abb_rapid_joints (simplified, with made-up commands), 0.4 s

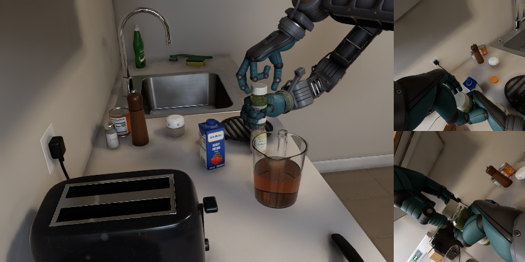R joints 39 -2 -54 77 -32 -23 150, 637 210 173, 33 94 0, 94 -33 0, 0, tips 16 42 121, 21 49 124, 5 47 122, -12 44 120. L joints 103 45 -95 100 69 -71 59, 615 164 233, 0 0 -100, -100 2 0, 53, tips 15 -13 124, 24 -81 126, 7 -81 125, -10 -40 66. Torso joints 474. Camera 841 946 525, -7 -89 -45, -99 10 -5
T_ROB_R: MoveAbsJ [38.7,-1.7,-53.9,76.9,-32.0,-23.3,150.0], v10, fine, tool0;
T_ROB_R: g_MoveTo 0.0;
T_ROB_R: Set_thumb [15.7,41.7,121.4];
T_ROB_R: Set_index [21.3,49.5,123.8];
T_ROB_R: Set_middle [5.0,46.8,122.0];
T_ROB_R: Set_ring [-11.6,44.1,119.8];
T_ROB_L: MoveAbsJ [102.8,44.7,-95.1,100.4,68.6,-71.0,58.9], v10, fine, tool0;
T_ROB_L: g_MoveTo 52.9;
T_ROB_L: Set_thumb [14.7,-12.7,124.5];
T_ROB_L: Set_index [23.6,-80.6,125.7];
T_ROB_L: Set_middle [6.6,-80.6,125.5];
T_ROB_L: Set_ring [-10.0,-40.0,65.6];
Set_torso [474.2];

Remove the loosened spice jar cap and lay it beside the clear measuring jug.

T_ROB_R: MoveAbsJ [38.6,-1.7,-53.9,76.8,-32.1,-23.2,150.0], v10, fine, tool0;
T_ROB_R: Set_thumb [20.0,64.2,112.0];
T_ROB_R: Set_index [18.9,29.2,112.8];
T_ROB_R: Set_middle [5.0,44.1,120.5];
T_ROB_R: Set_ring [-11.8,45.5,120.2];
T_ROB_L: MoveAbsJ [96.2,48.1,-87.6,91.8,94.3,-59.3,0.4], v100, fine, tool0;
T_ROB_L: g_MoveTo 52.7;
T_ROB_L: Set_thumb [14.7,-12.8,124.5];
T_ROB_L: Set_index [23.8,-80.9,125.6];
T_ROB_L: Set_middle [6.6,-80.8,125.4];
T_ROB_L: Set_ring [-10.0,-40.0,65.8];
Set_torso [475.5];
